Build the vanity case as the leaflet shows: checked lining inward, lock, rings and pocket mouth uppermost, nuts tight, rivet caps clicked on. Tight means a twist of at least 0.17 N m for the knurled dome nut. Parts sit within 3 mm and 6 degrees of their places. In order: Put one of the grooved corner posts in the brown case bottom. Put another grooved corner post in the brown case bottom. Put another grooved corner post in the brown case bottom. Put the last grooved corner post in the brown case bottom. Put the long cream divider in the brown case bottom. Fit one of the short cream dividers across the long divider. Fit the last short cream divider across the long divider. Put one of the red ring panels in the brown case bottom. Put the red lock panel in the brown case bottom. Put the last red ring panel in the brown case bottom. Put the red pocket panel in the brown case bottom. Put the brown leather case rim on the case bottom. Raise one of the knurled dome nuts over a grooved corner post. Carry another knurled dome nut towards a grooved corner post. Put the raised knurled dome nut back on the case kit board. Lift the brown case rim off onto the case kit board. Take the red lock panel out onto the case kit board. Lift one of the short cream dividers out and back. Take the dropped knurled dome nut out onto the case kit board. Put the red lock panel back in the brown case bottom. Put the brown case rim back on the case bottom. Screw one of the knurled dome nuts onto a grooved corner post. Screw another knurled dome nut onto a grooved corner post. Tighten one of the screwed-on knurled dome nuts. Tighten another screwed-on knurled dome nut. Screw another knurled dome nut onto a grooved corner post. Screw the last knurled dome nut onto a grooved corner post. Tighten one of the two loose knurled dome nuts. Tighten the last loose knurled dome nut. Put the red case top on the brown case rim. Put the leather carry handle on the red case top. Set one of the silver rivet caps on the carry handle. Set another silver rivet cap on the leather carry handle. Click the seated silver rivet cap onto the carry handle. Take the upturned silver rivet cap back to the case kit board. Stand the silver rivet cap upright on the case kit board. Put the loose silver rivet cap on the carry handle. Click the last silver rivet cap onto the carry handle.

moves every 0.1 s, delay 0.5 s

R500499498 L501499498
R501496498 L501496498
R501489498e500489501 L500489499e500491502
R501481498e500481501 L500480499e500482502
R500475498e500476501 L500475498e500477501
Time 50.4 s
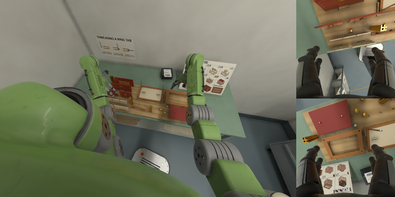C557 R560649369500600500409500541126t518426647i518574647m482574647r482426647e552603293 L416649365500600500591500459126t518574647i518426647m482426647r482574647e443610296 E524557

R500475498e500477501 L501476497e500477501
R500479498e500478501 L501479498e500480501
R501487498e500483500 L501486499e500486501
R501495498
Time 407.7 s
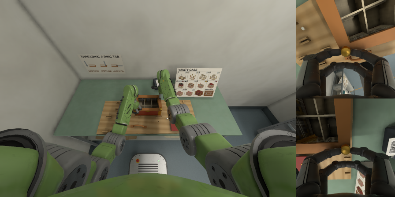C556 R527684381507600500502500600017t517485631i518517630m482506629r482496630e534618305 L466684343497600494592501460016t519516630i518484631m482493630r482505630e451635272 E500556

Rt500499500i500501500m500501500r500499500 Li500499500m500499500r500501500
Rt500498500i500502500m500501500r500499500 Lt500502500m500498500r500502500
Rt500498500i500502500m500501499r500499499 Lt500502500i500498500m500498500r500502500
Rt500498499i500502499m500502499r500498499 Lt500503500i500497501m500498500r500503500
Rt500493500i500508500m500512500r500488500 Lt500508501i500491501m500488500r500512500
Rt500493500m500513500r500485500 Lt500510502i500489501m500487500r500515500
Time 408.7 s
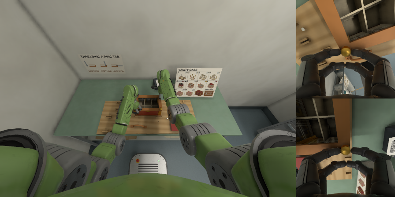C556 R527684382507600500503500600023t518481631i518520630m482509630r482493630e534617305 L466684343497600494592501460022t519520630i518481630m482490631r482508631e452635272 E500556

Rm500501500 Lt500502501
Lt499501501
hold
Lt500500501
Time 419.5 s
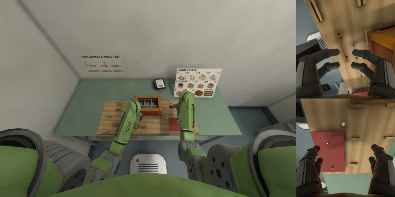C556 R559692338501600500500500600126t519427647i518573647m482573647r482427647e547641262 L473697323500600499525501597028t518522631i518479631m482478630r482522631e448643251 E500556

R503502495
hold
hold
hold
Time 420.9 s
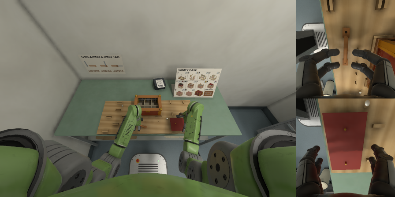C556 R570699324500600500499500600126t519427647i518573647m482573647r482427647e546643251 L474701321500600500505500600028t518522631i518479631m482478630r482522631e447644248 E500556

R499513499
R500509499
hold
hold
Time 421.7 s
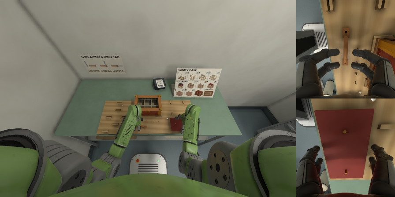C556 R569708324500600500500500600126t519427647i518573647m482573647r482427647e546644251 L474701321500600500505500600028t518522631i518479631m482478630r482522631e447644248 E500556

Rt500502501i500497501m500497501r500503501
Rt500507502i500487503m500486503r500514503
Rt500518503i500471504m500471504r500529504
Rt500525502i500462502m500462502r500538502
hold
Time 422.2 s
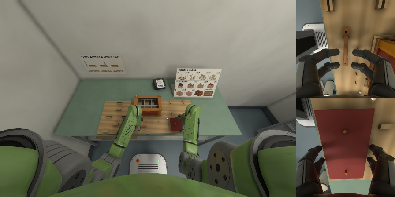C556 R569708324500600500500500600115t519435647i518566647m482565647r482435647e546644250 L474701321500600500505500600028t518522631i518479631m482478630r482522631e447644248 E500556

hold
hold
hold
hold
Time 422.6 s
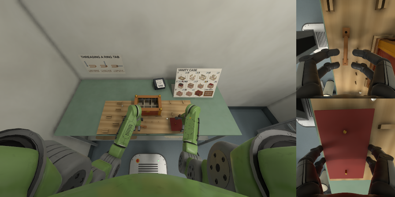C556 R569708324500600500500500600110t519437648i518563648m482563648r482437648e546644250 L474701321500600500505500600028t518522631i518479631m482478630r482522631e447644248 E500556

R499500499
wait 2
R492484503
R484467507
R476451513500500500500
R470443516
R467442518
R468447518
R470460517e497481522 Le500501500
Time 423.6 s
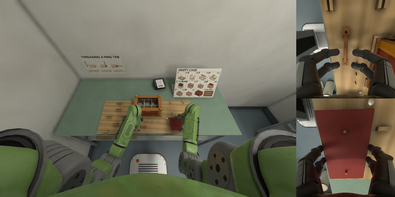C556 R566702326500600500500500600110t519437648i518563648m482563648r482437648e546644251 L474701321500600500505500600028t518522631i518479631m482478630r482522631e447644248 E500556

R470476516e495481518 Le500502500
R460488521e492486523
R447495528e487491529
R439497533e482491534
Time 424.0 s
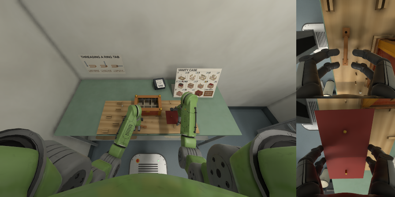C556 R553679333500600500500500600110t519437648i518563648m482563648r482437648e546640259 L474701321500600500505500600028t518522631i518479631m482478630r482522631e447644248 E500556

R438497533e479492536 Le500500501
R438497533
R438497532
R441499531
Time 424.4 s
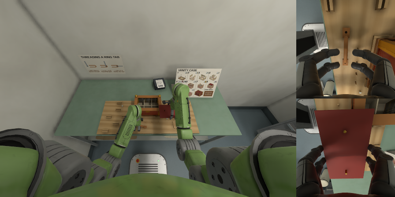C556 R536673342500600499500501600110t519437648i518563648m482563648r482437648e542634270 L474701321500600500506500600028t518522631i518479631m482478630r482522631e447645249 E500556

R449503527
R467510517
R485514507
R497510501
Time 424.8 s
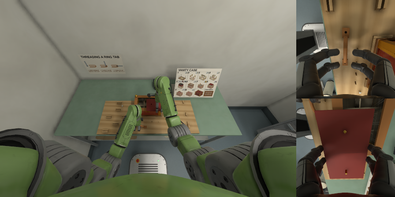C556 R510673356501600498500502600110t519437648i518563648m482563648r482437648e532628285 L474701320500600500505500600028t518522631i518479631m482478630r482522631e447644248 E500556

hold
hold
R501499500501500501500
hold
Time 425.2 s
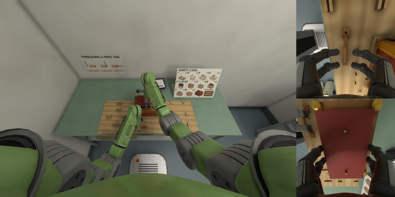C556 R495676364501600498500502600110t519437648i518563648m482563648r482437648e524624294 L474701320500600500505500600028t518522631i518479631m482478630r482522631e447644248 E500556

hold
hold
hold
R501498498
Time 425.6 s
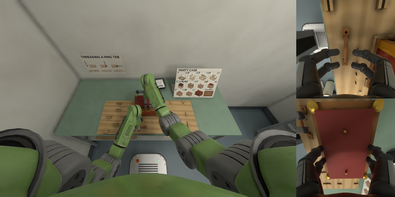C556 R495678365500600500500500600110t519437648i518563648m482563648r482437648e524624294 L474701320500600500505500600028t518522631i518479631m482478630r482522631e447644248 E500556

R502498498
hold
hold
hold
hold
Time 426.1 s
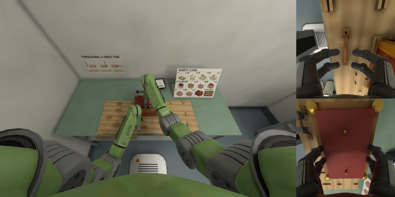C556 R495678365500600500500500600110t519437648i518563648m482563648r482437648e524624293 L474701320500600500505500600028t518522631i518479631m482478630r482522631e447644248 E500556

R501499500
R501500500
R501502499
R501504498
R501504499
R501504499
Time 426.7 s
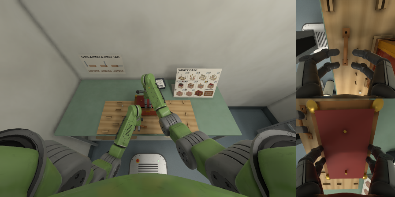C556 R495678365500600500500500600110t519437648i518563648m482563648r482437648e524624293 L474701320500600500505500600028t518522631i518479631m482478630r482522631e447644248 E500556

R500504499
R500503498
R500501499
hold
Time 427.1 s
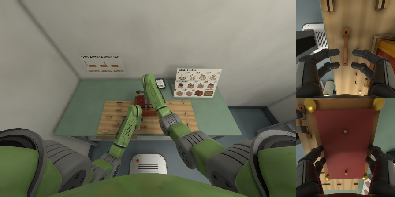C556 R495679365500600500500500600110t519437648i518563648m482563648r482437648e524625293 L474701320500600500505500600028t518522631i518479631m482478630r482522631e447644248 E500556

hold
Rt500511502i500482503m500481503r500518503
Rt500499500i500500501m500499500r500500501
Ri500501500m500501500r500499500
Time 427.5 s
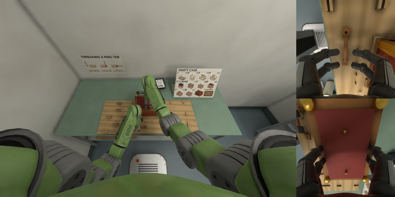C556 R495681365500600500500500600110t519437648i518563648m482563648r482437648e524625293 L474701320500600500505500600028t518522631i518479631m482478630r482522631e447644248 E500556

Rt500499500i500502500m500502500r500499500
Rt500499500i500502500m500502500r500499500
Rt500498500i500502500m500502500r500498500
Rt500492500i500507500m500507500r500493500
Rt500493499i500508498r500492499
Ri500509498m500505499
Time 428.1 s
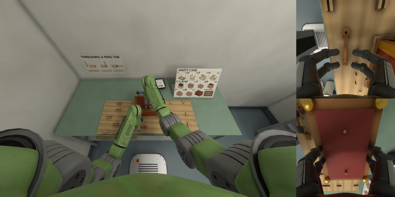C556 R495682365500600500500500600114t519435648i518565648m482565648r482435648e524625293 L474701320500600500505500600028t518522631i518479631m482478630r482522631e447644248 E500556

Ri500504498m500502499
Ri500501500
Ri500497501r500501500
R502494498
